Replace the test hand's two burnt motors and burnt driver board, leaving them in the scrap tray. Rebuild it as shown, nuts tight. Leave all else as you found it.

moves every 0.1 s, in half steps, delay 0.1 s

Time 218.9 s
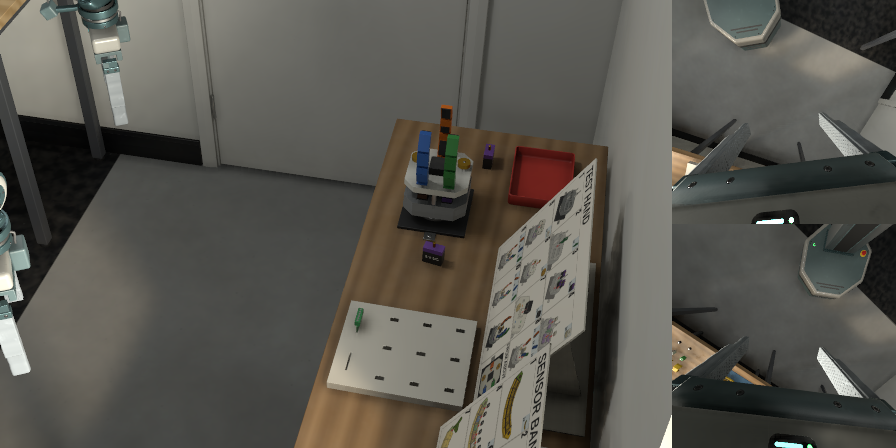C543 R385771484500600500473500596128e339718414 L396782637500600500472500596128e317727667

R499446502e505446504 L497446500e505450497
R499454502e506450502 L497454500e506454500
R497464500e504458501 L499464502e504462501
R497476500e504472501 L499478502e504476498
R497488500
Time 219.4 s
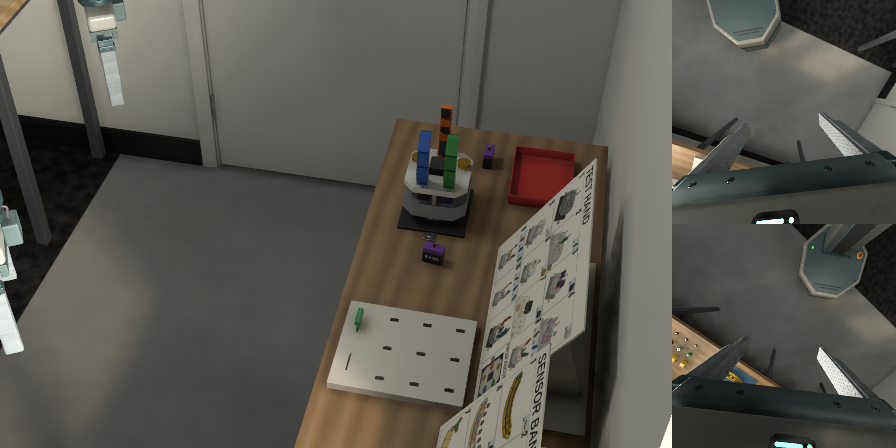C543 R385761484500600500472500596128e339708414 L396773637500600500472500596128e317717667

hold
L497496500
hold
hold
L468506507
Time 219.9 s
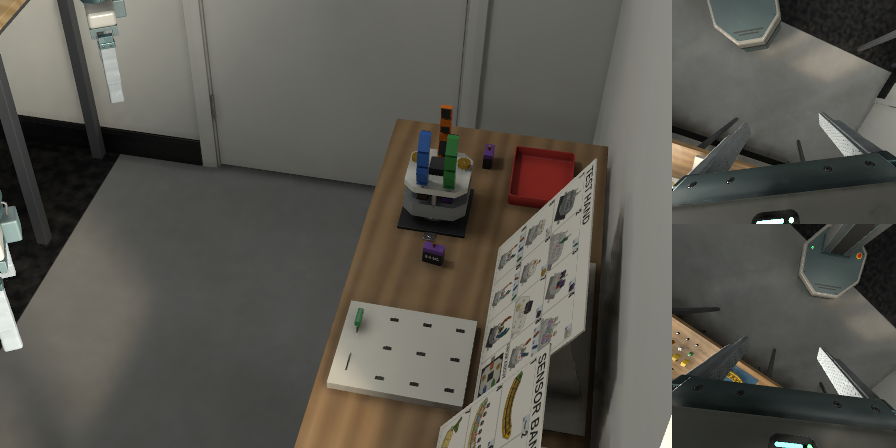C543 R385761484500600500473500596128e339707414 L396772637500600500472500596128e317717667

L437516512
L404526518
L381534523e417514579
L372538525e407518581
L366542525e403520578
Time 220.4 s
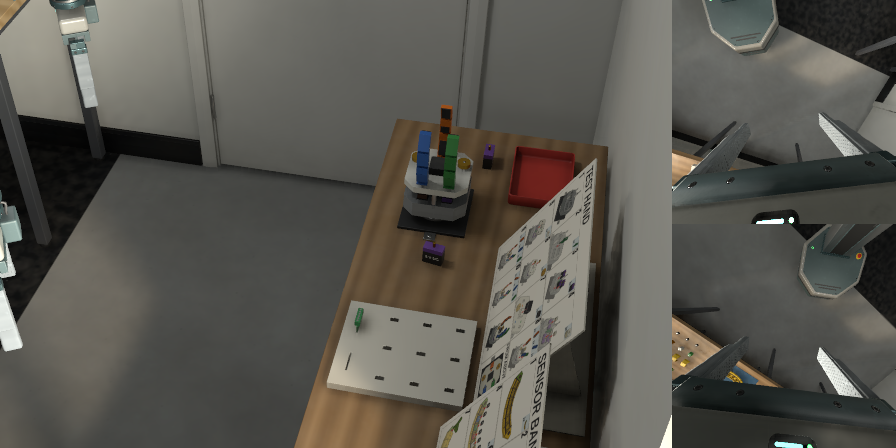C543 R385761484500600500472500596128e339708414 L378778640500600500472500596128e303719681

L367542524
L367544524499500502500
L370544524
L376542523
L395536519
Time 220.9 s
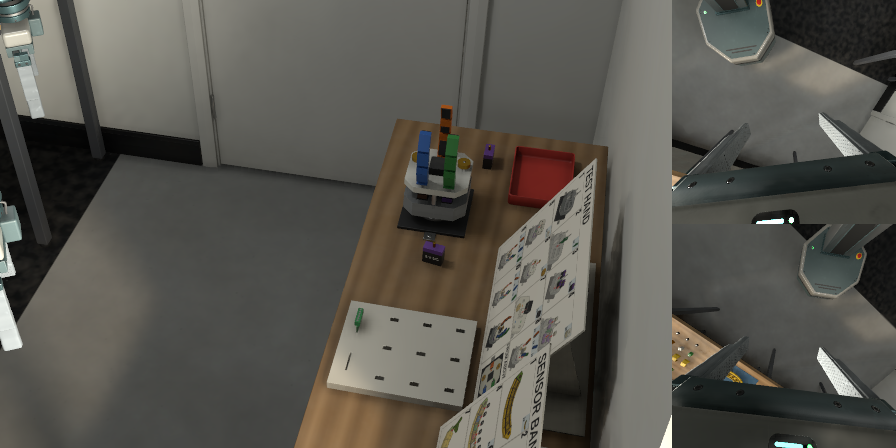C543 R385761484500600500473500596128e339708414 L351787645501600500473500596128e282725695

L422530512
L452520507
hold
hold
hold
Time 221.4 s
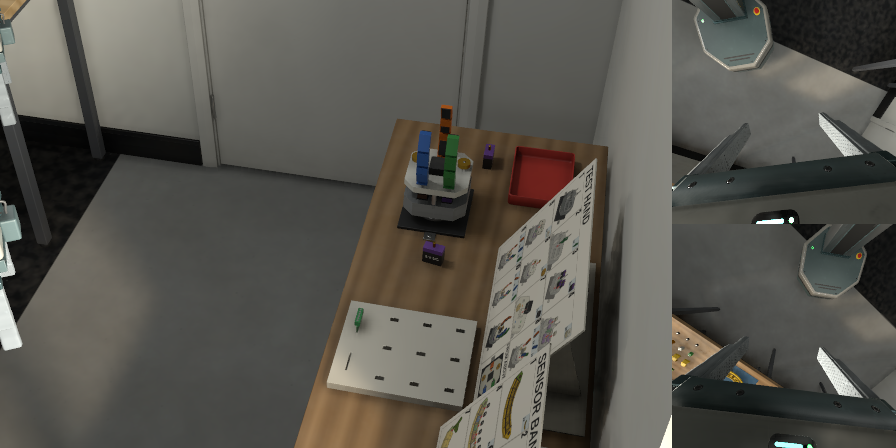C543 R385761484500600500473500596128e340707414 L341791647500600500473500596128e274729699

hold
hold
hold
hold
L497496500
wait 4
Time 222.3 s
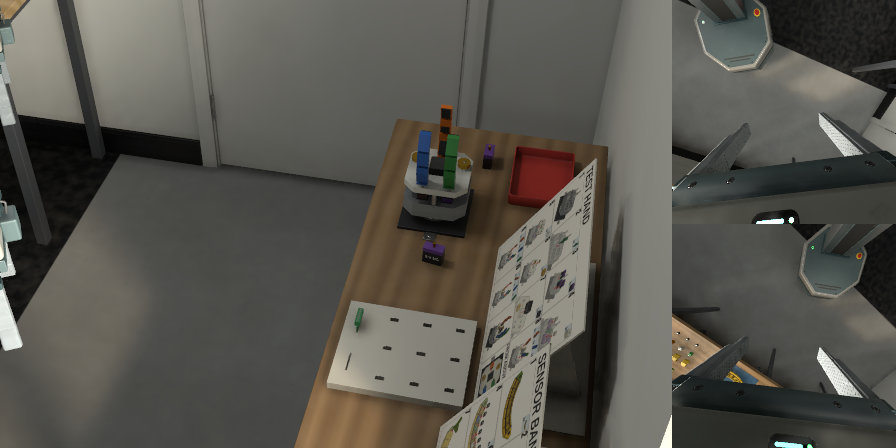C543 R385760484500600500473500596128e340707414 L341791647500600500472500596128e274729699

B503501499
B507503497
B513505494
B519506491
B524508489
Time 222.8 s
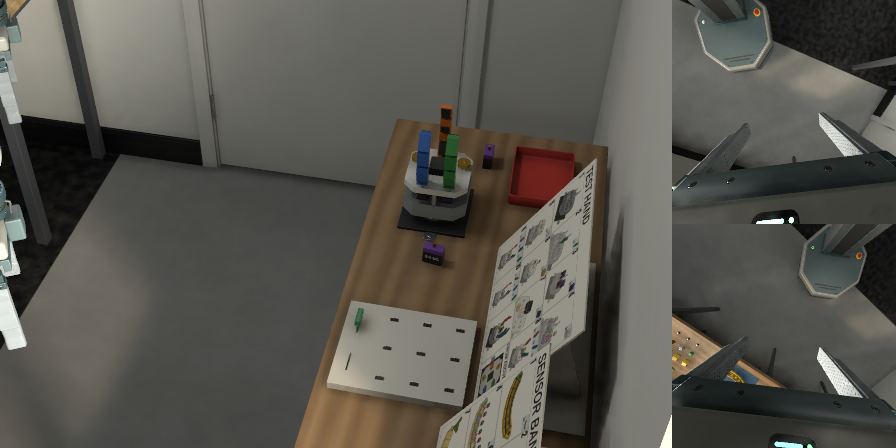C543 R389760485500600500474500597128e342707416 L347791648500600500474500597128e281729702

B529510487
B534512485
B538513482
B542515480
B546516479
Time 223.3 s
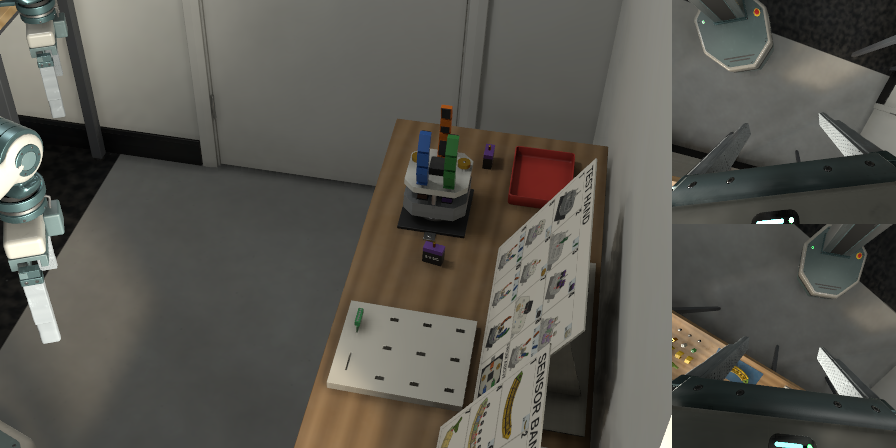C543 R402760488500600500480500598128e351707421 L370791653500600500480500598128e308729711

B550517477
B553518476
B556519474
B558520473
B560521472
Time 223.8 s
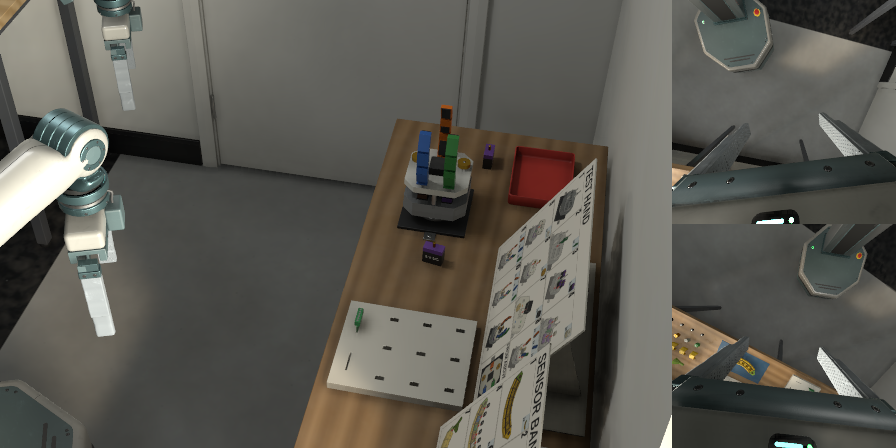C543 R422760490500600500489500599128e365707429 L406791658500600500489500599128e349729721

B562521472
B564521471
B564521471
B564521471
B563521471
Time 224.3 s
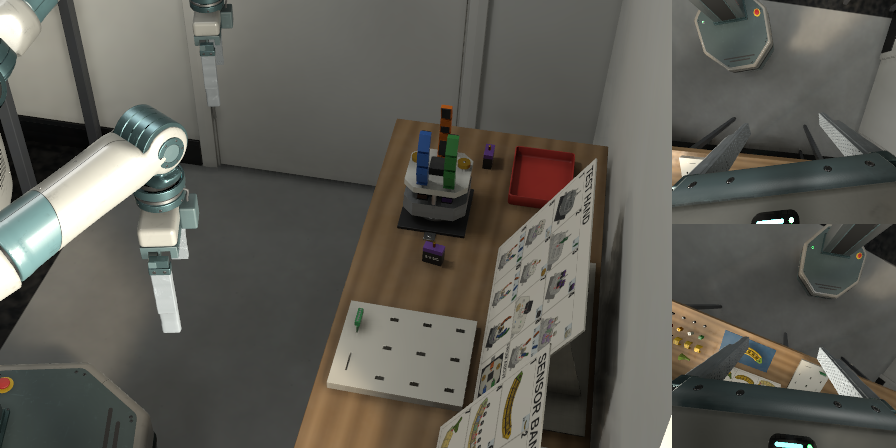C543 R447761491500600500500500600128e383707436 L449791659500600500500500600128e399729728

B562521471
B561521472
B559520473
B557519474
B555519475
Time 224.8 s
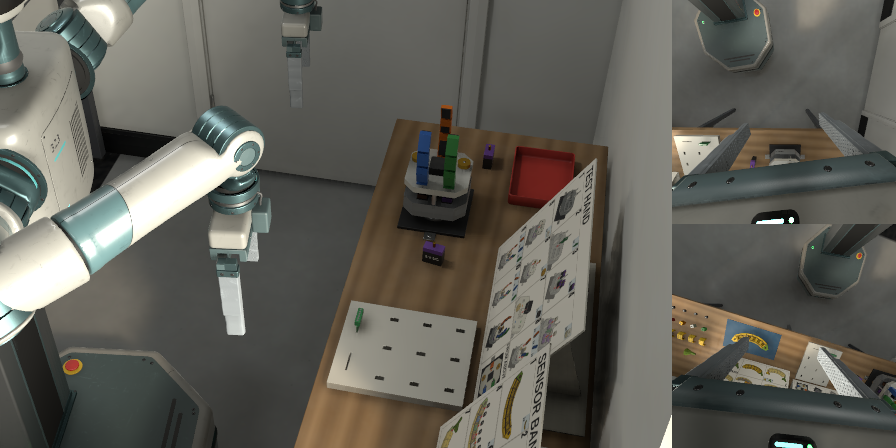C543 R470760489500600500511500599128e401707441 L490791656500600500511500599128e447729730

B552518476
B548516478
B543515480
B539514482
B535512484
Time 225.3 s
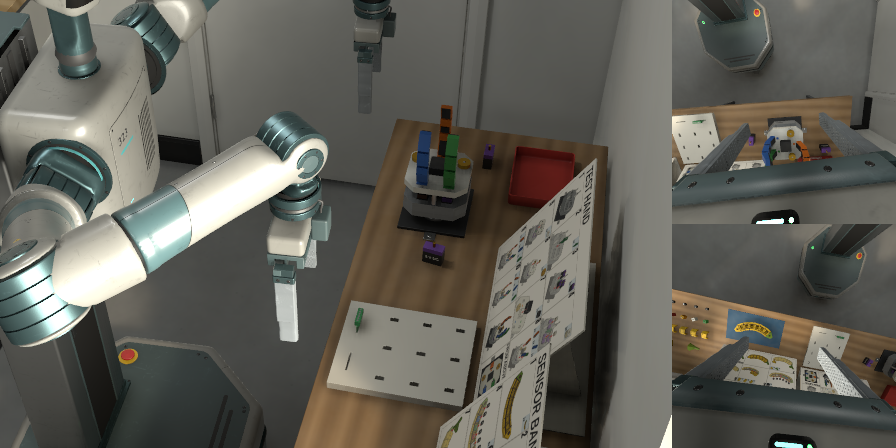C543 R487761486500600500519500598128e414707443 L521791651500600500519500598128e484729728

B531511486
B526509488
B521507490
B515505493
B510504495
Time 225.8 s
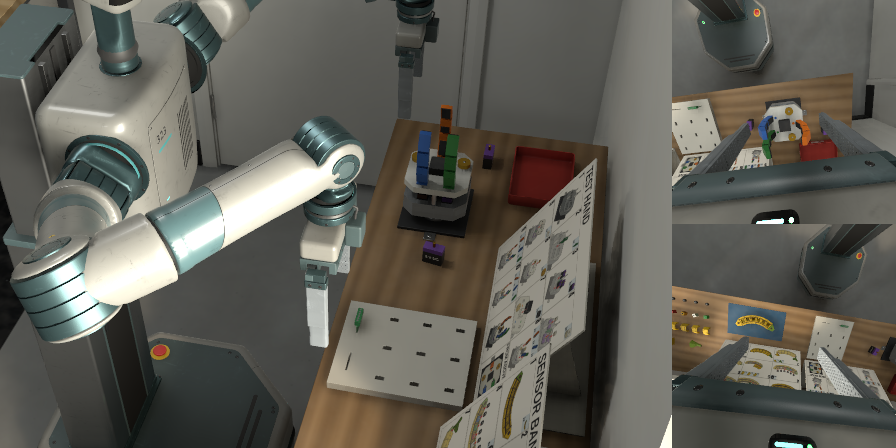C543 R497761483500600500523500597128e422707444 L537791647500600500523500597128e504729725

L494496500
hold
hold
hold
hold
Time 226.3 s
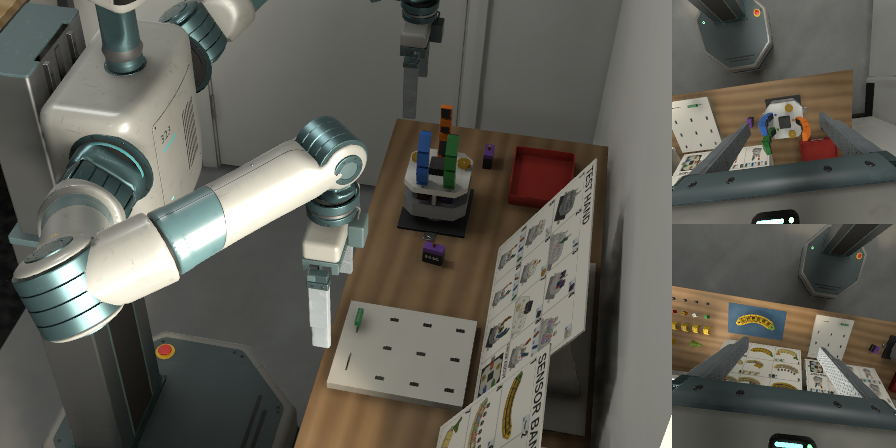C543 R497760483500600500523500597128e422707444 L538791646500600500523500597128e505729725

hold
hold
hold
L508496496500538500460
L522494492500578500460
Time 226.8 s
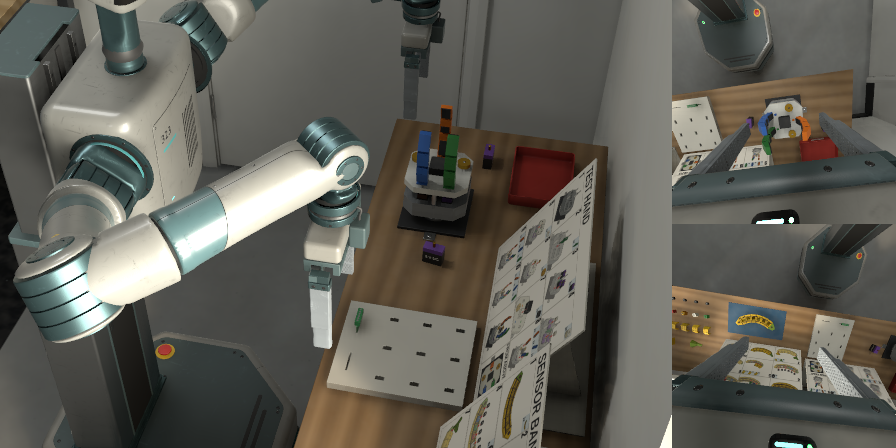C543 R497760483500600500523500597128e422707444 L538791646500600500528500596128e506729725

L532500487500610500460
L536510486501622498460e526512475
L536526486501626498460e525518479
L534544487500626500463e525524479
L533572489500622500500
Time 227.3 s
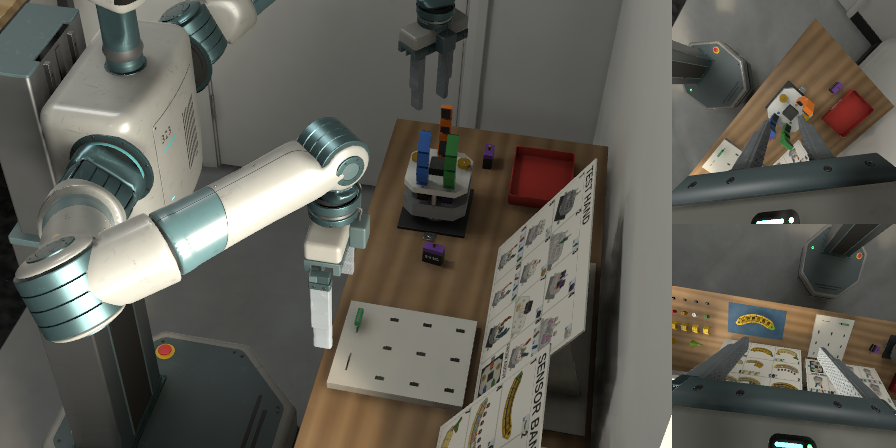C543 R497761483500600500523500597128e422707444 L546794643500600500590500543046e511733721

L532598490500614500500
L526618491498592499500
L519626493498568499500
L511628496500542497500e516558493
L504620498500524497500e512550495
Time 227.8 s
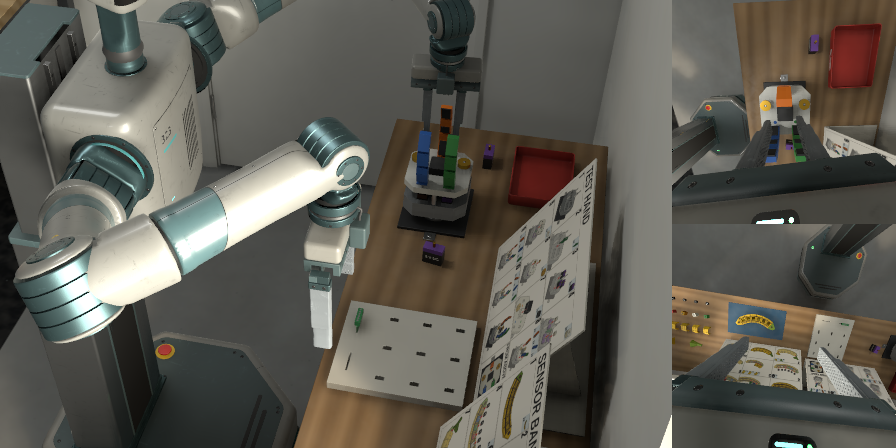C543 R497760483500600500523500597128e422708444 L551818642499600500598501481046e515745718

L500596500500512497500
L499570502
L497540500
L497520500
hold
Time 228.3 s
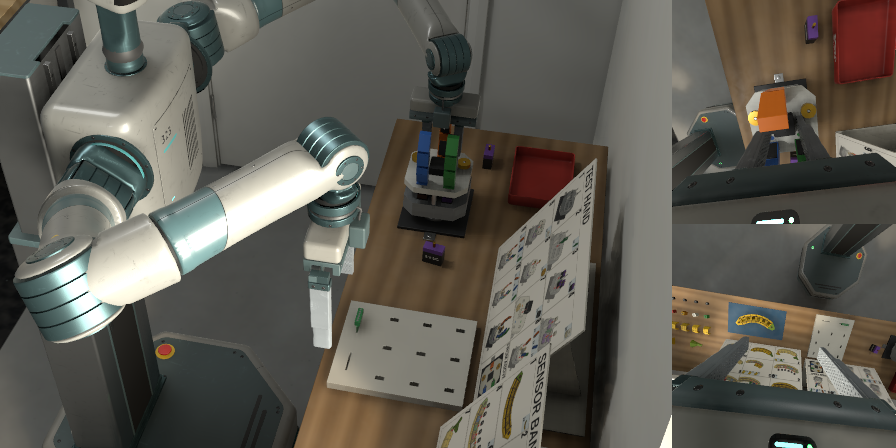C543 R497760483500600500523500597128e422708444 L552833641500600500597500476046e517751718

hold
hold
L499498502500500500460
L499494502500500500460
L499482502500500500460
L503466500
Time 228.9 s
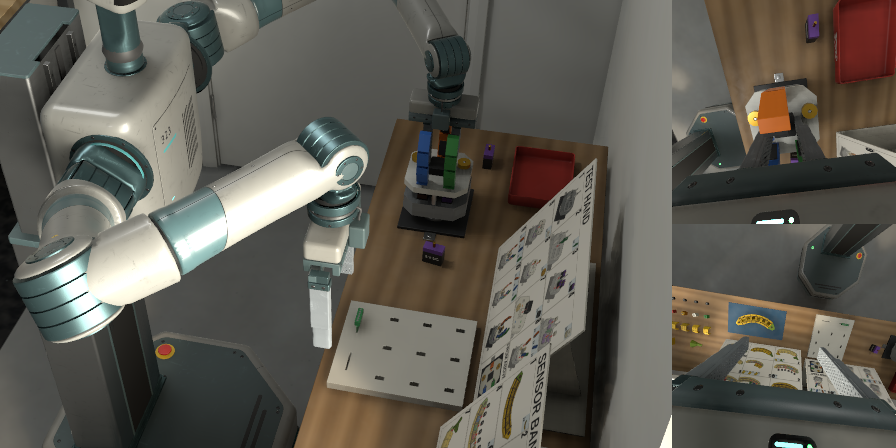C543 R497760483500600500523500597128e422708444 L551833642500600500597500476038e517751718

L514460496
L532460490498498499500
L564470483500496500500
L593482477500494500500e537490444
L614498473500492500500e545496428
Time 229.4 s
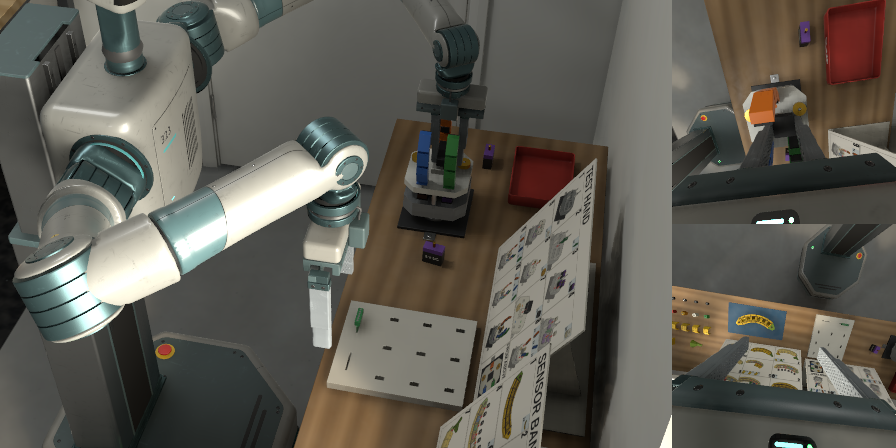C543 R497760483500600500523500597128e422708444 L558826640500600500597500477038e520749713

L621512474500492497500
L621530471500492497500
L615544469500492497500
L603564462500492497500
L589580460e542546404
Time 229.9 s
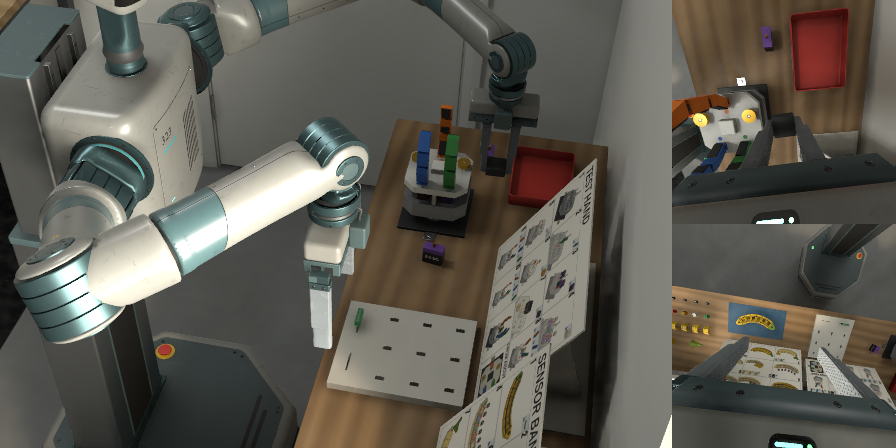C543 R497760483500600500523500597128e422708444 L583831634499600500599501483038e530753696

L570598460501494496500
L553608466
L533608476
L517600486
L508576494
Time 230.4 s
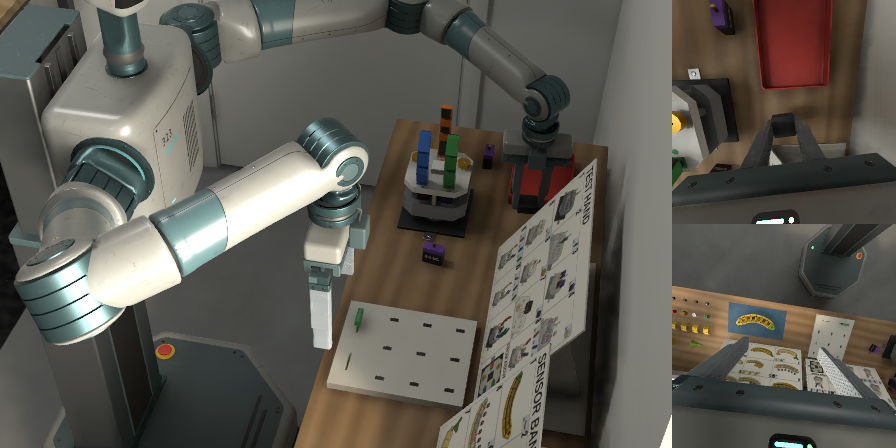C543 R497761483500600500523500597128e422708444 L596852626499600500599501486038e535765681

L501552498
L498526499
hold
hold
hold
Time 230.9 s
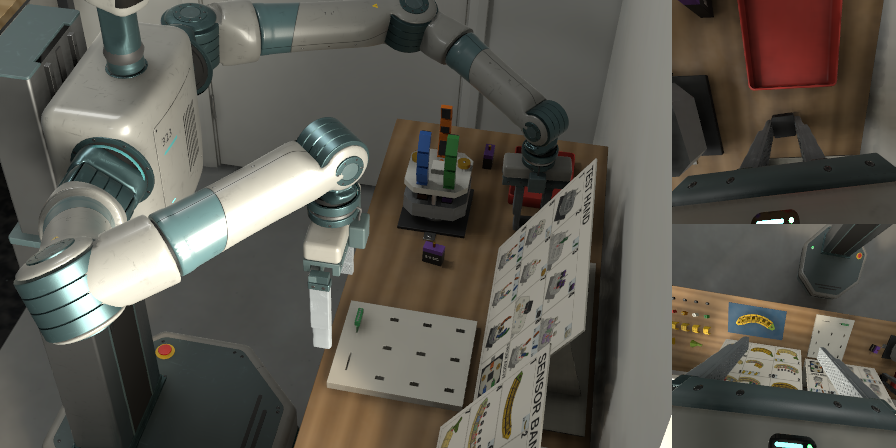C543 R497760483500600500523500597128e422708444 L597861626500600500599500486038e535769680

L499498502500500500510
L499498502500500500504
L499494502
L499472502
L496444502
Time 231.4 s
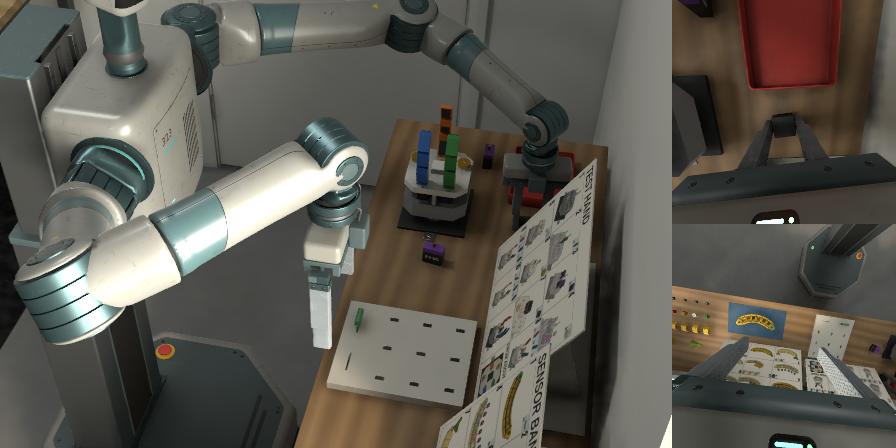C543 R497761483500600500523500597128e422708444 L597860626500600500599500486042e535769680

L492410504
L484386507
L473372514e491430532
L460370519e485428542
L445374524e478432554
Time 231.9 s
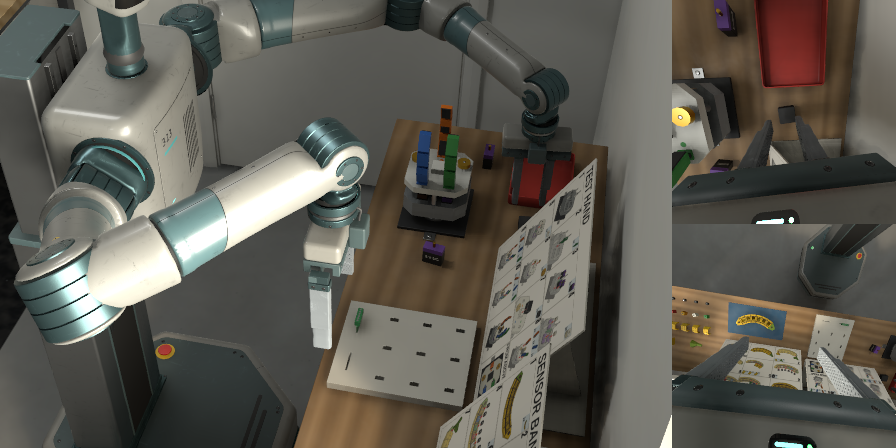C543 R497761483500600500523500597128e422709445 L594838627501600500599499486042e533756687

L433380530e474438559
L422390533e467446567
L415394535499502502500e463450568
L410398539500520503500e460450566
L404404542500540503500
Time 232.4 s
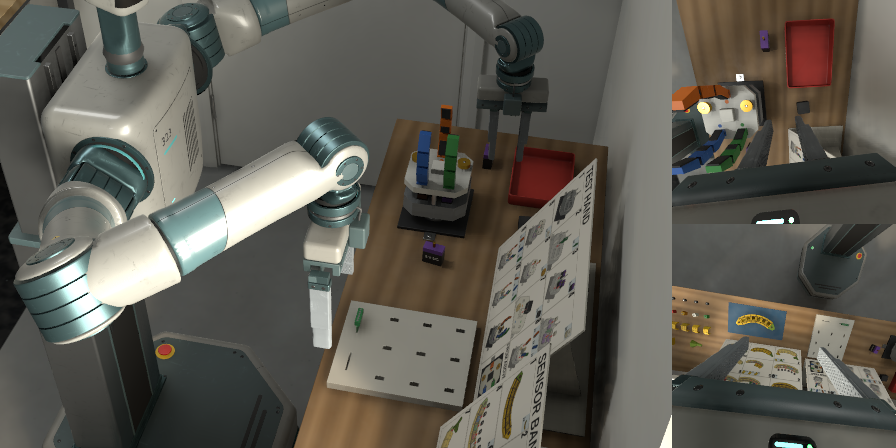C543 R497761483500600500523500597128e422708444 L578814634502600500599498483042e526744702

L400410544500570503500
L397416544500592503500
L393426546502610501500
L393442546503614503500e454488561
L401470542503606503500e458498556
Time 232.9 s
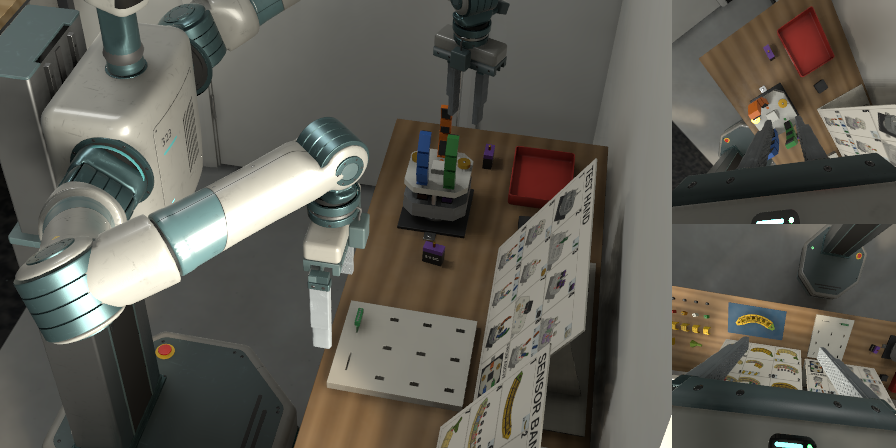C543 R497760483500600500523500597128e422708445 L557797642502600500569499428042e515739717

L416502537500592503500e464512548
L431542528500574503500
L445578524500560503500
L460606516500544503500
L473622511502530501500
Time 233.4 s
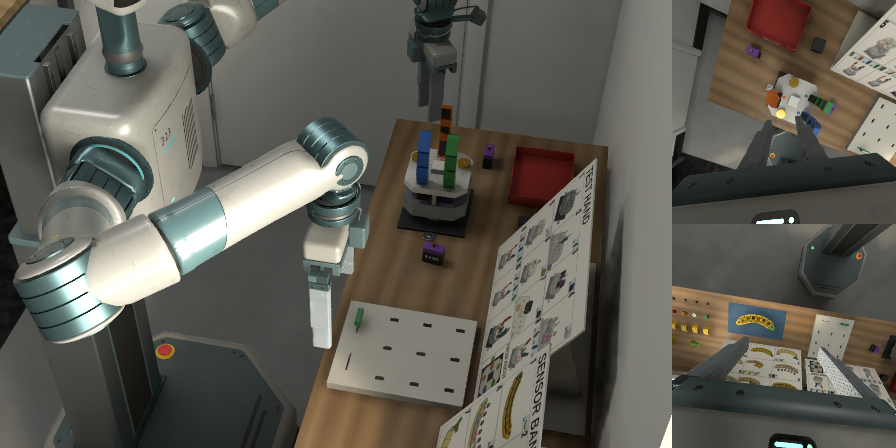C543 R497760483500600500523500597128e422708444 L543807648500600500523500403042e509745726

L482628506500516500500e498556512
L489626504500508500500e503548503
L493604502
L496576502
L497542500498502499500
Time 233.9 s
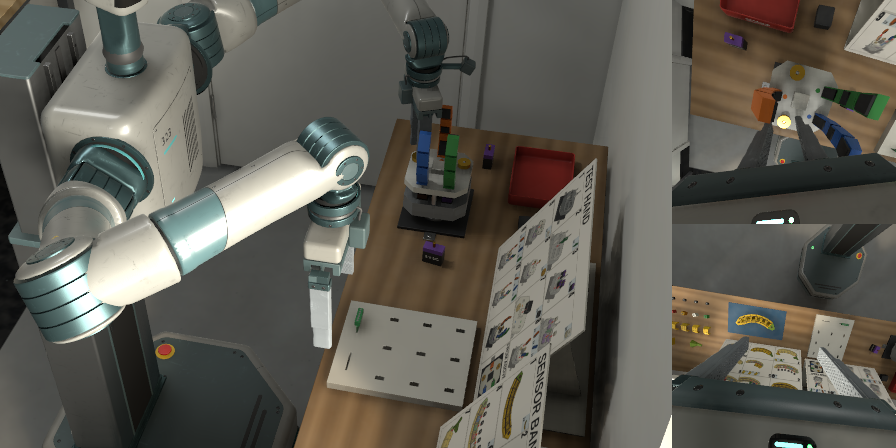C543 R497760483500600500523500597128e422708444 L541831649500600500515500401042e509755727

hold
L497504500
hold
hold
hold
L499498502500500500460
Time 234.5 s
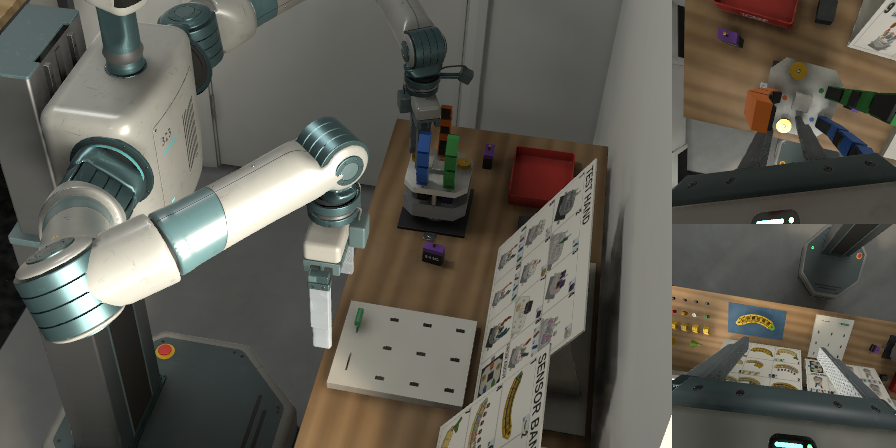C543 R497760483500600500523500597128e422708445 L541833649500600500514500401042e509756727

L499498502500500500460
L500498500500500500476
hold
L500498500500494500500
L500498500500482500500
L500498500500454500500
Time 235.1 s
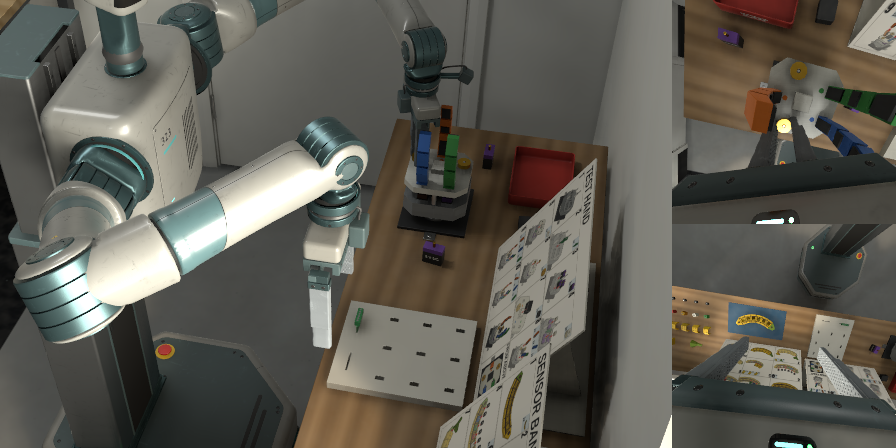C543 R497760483500600500523500597128e422708444 L541833649500600500516500401024e509756727

L500498500500414500500
L500498500500382500500e504498495
L500498500500364500500
L500498500500358500500
L500498500500356500500
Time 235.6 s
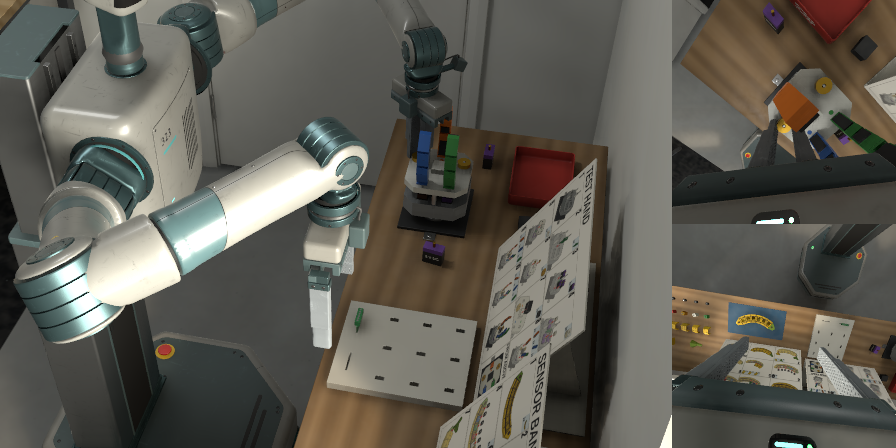C543 R497761483500600500523500597128e422708445 L541833649500600500575500434024e509756727

L500498500498356499500e501498498
L500498500498356499500
L500498500498356499500
L500498500498356499500
L500498500498356499500e500498500
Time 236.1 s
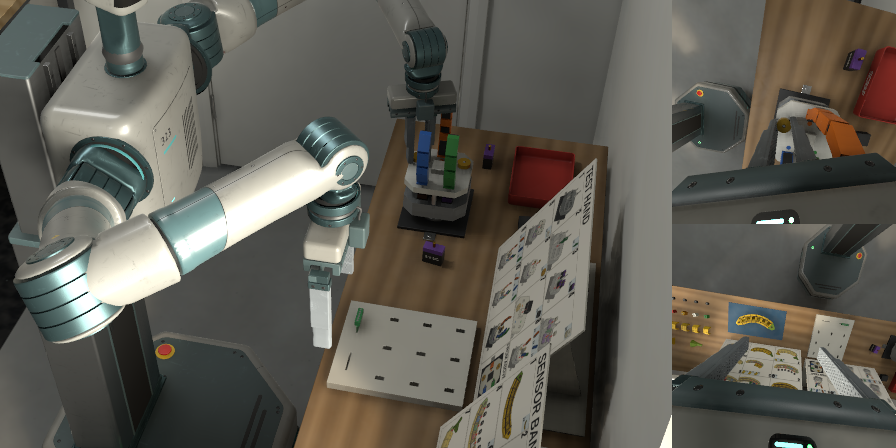C543 R497760483500600500523500597128e422708444 L541833649500600500595500532024e509757727

L500498500498356499500
L500498500498356499500
L500498500498356499500
L500498500498358499500e500498500
L500498500498358499500
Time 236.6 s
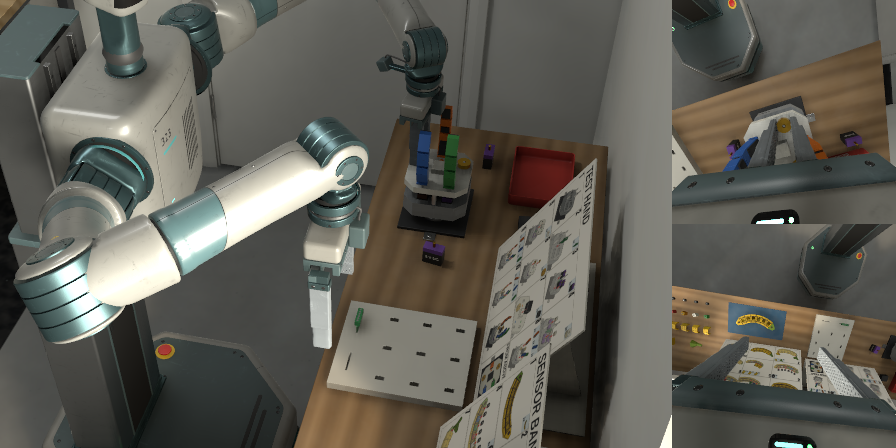C543 R497760483500600500523500597128e422708445 L541833649500600500520500598024e509757727

L500498500500358500500
L500498500500356500500
L500498500500356500500e503498497
L500498500500356500500
L500498500500370500500
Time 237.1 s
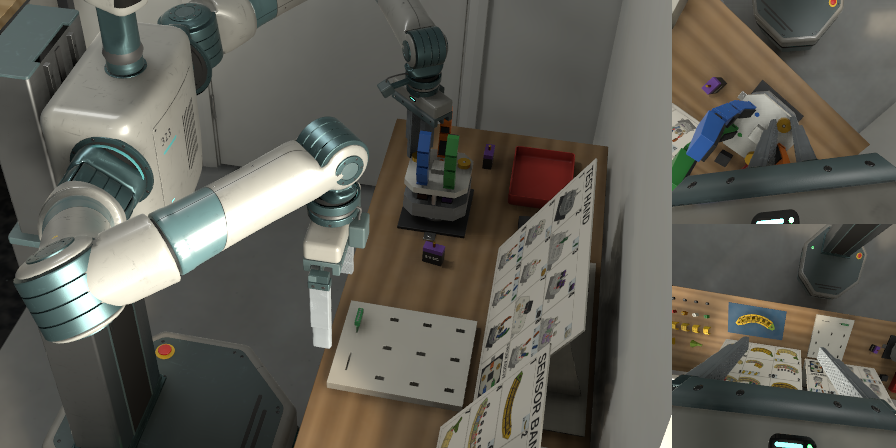C543 R497760483500600500523500597128e422708445 L541833649500600500426500567024e509756727

L500498500500392500500
L500498500500426500500
L500498500501460498500
hold
hold
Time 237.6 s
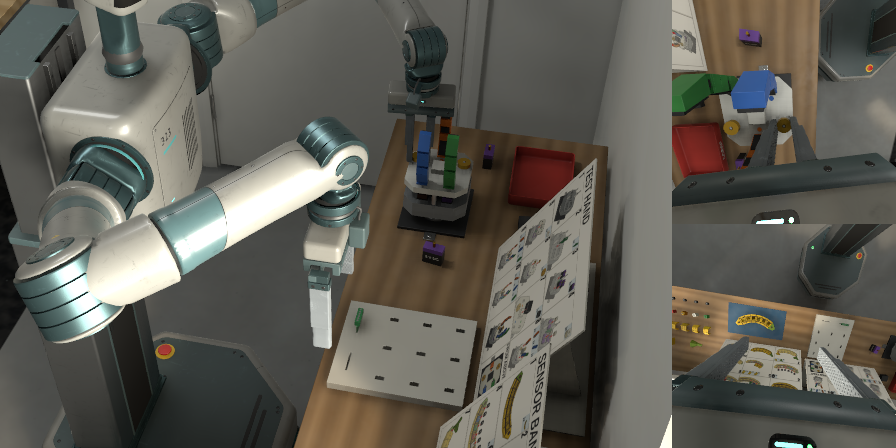C543 R497760483500600500523500597128e422708445 L541833649500600500401500512024e509757727

hold
L500498500500500500500
hold
hold
L500498500500512500510
L500500500500530500508
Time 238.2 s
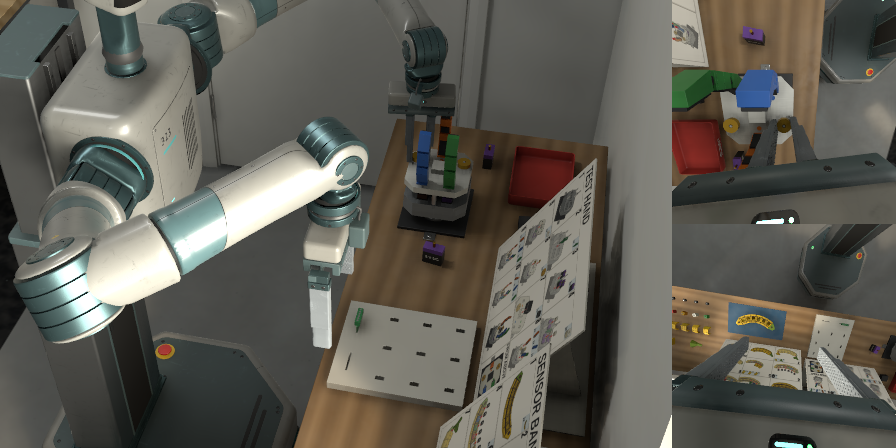C543 R497760483500600500523500597128e422708445 L541833649500600500401500511034e509757727

L497500500500568500500e503498497
L497500500500602500500
L497498500500628500500
L497498500500638500500e503494497
L497498500500642500500
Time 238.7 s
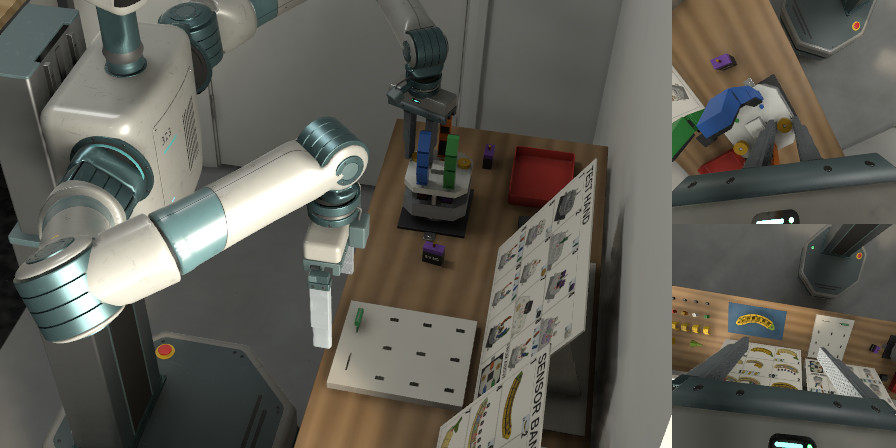C543 R497760483500600500523500597128e422708444 L541833649500600500431500573032e509757727

L497498500500644500500
L497498500500644500500
L499498502500644500500e503500497
L499498502500642500500
L499498502501642498500
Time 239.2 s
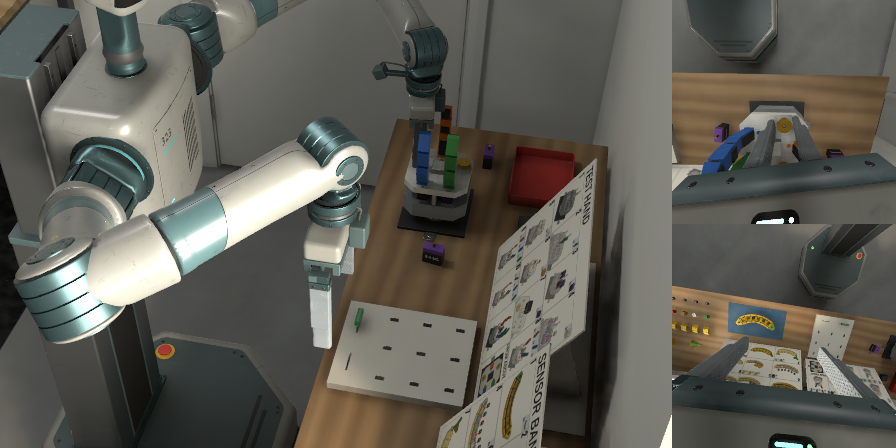C543 R497760483500600500523500597128e422708445 L541833649500600500528500596032e509756727

L497498500501644498500e503496497
L497498500500644500500
L498498499500644500500
L500498500500642500500
L499500502500642500500e503498497
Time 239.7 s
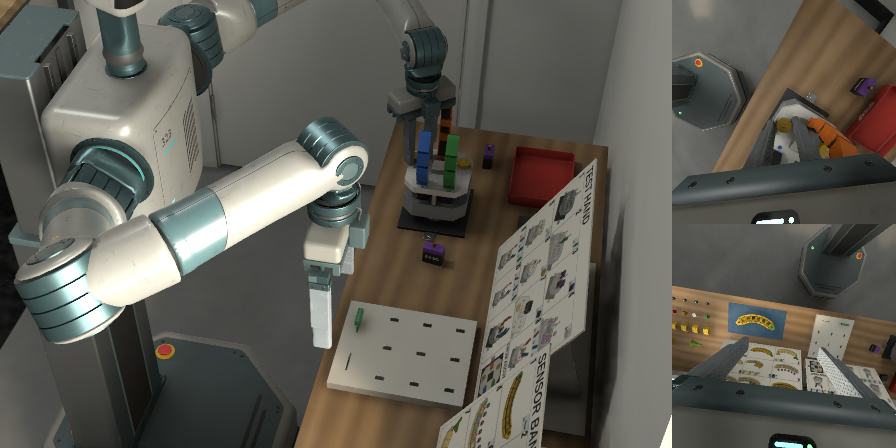C543 R497760483500600500523500597128e422708445 L541833649500600500597500524032e509756727

L499498502500642500500
L497498500500644500500
L497498500500644500500
L497498500500644500500e503496497
L500498500498644499500
